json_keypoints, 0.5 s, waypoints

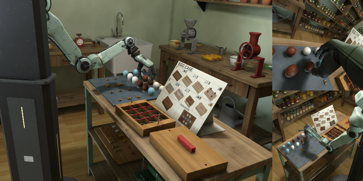R 439 -543 110, 0 0 -100, -16 -99 0, 46, tips 19 24 148, 31 89 150, 8 89 150, -14 48 80. Base. Camera -1223 -587 674, 93 6 -37, 8 -100 4
{"arm": {"points": [439.0, -542.3, 229.6, 444.0, -509.9, 109.5, 433.7, -575.2, 109.7], "thumb": [19.4, 23.6, 148.4], "index": [30.7, 88.9, 150.0], "middle": [7.9, 88.7, 149.7], "ring": [-13.6, 48.3, 79.8]}, "base": [0.0, 0.0, 0.000]}

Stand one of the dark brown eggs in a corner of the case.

{"arm": {"points": [439.0, -542.5, 214.5, 444.1, -510.4, 94.4, 433.8, -575.2, 94.5], "thumb": [19.4, 23.2, 148.4], "index": [31.4, 89.2, 150.0], "ring": [-13.6, 48.2, 80.1]}, "base": [0.2, 0.0, 0.000]}
